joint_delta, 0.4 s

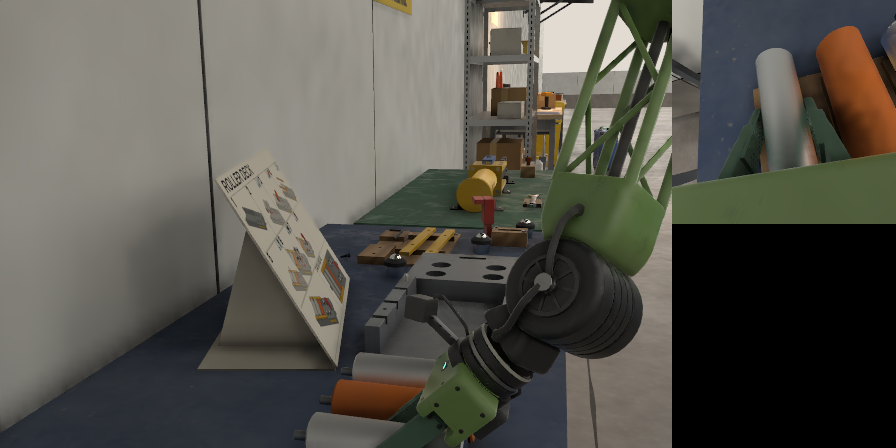R joints -16 55 96 -91 37 -42, 1015 128 28, 55 -47 -69, -65 -76 0, 48. Torso joints 694. Base. Camera 1278 673 384, -37 -90 -21, -92 39 -3

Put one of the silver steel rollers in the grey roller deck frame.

R500490501512500486490 B500500500
